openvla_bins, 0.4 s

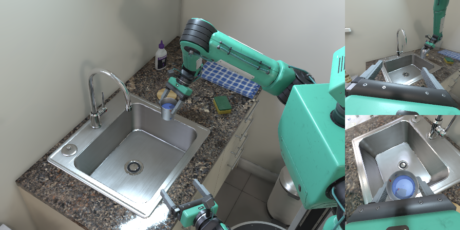R -21 -38 1574, -51 82 24, -66 -56 51, 75. L 24 227 1095, -50 -53 68, 85 -16 50, 110. Camera 1207, 5 -70 -71

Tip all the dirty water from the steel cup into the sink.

76 153 110 132 88 90 152 128 128 128 128 128 128 255
